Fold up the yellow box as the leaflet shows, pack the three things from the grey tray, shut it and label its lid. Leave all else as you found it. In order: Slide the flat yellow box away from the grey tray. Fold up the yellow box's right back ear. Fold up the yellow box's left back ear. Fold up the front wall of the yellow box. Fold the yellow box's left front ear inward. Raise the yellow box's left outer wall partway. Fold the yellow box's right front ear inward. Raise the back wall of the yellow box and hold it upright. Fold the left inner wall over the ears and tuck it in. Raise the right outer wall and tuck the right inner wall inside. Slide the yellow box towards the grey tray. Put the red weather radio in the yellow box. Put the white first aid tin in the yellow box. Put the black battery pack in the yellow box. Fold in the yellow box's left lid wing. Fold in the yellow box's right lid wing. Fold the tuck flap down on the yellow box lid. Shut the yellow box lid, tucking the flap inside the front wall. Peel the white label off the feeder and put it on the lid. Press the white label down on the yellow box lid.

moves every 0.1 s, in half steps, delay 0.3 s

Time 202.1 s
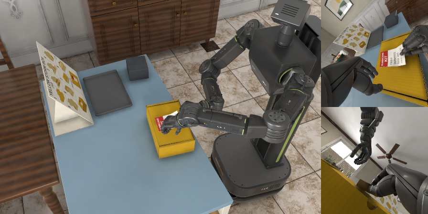C549 R520781482416545470457411485000t513535604i514543605m505538553r492536547l482535543e568791575 L510771457504600498583496444024t513479605i518443605m504443606r490442602l477440592e600723422

L481552567
L493542536498494497500
L499528511
L502524503
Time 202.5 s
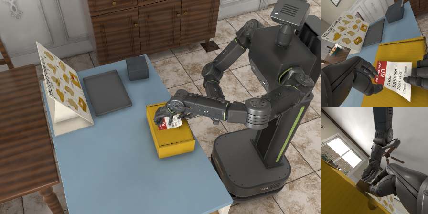C549 R521781482414545475457411487000t513535604i514543605m505538553r492536547l482535543e572794572 L503780476514599494588485455024t513479605i518443605m504443606r490442602l477440592e585722437

hold
L502510503
hold
L503508500i500498501m500498500
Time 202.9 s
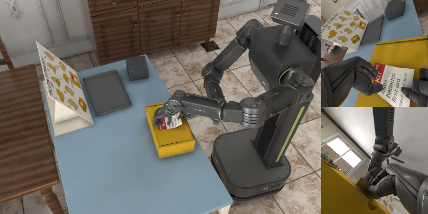C549 R521781482414545475457411487000t513535604i514543605m505538553r492536547l482535543e572794572 L503784477514599493588485455023t513479605i518444605m504443605r490442602l477440592e584723438

Li500497501m499497501
Li500496501
Lm499497501
Li501495501
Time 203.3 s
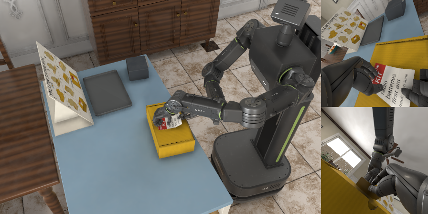C549 R521781482414545475457411487000t514535604i514543605m505538553r492536547l482535543e572794572 L503784478513599493588485455022t513479605i517445605m504444605r490442602l477440592e583724438

R500500500 Lm500496501
Li501495501
Li501494501
hold
